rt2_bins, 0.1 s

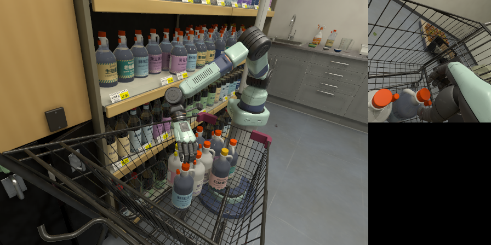R 481 -427 782, 11 4 -99, 93 34 12, 54, tips 15 12 124, 21 81 125, 4 82 125, -12 82 122, -27 84 109. Camera 1114 -529 1311, -85 10 -51, 6 99 9

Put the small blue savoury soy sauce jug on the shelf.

0 129 131 121 128 128 128 109 128 128 128 128 128 128 128 128 128 128 128 128 128 128 128
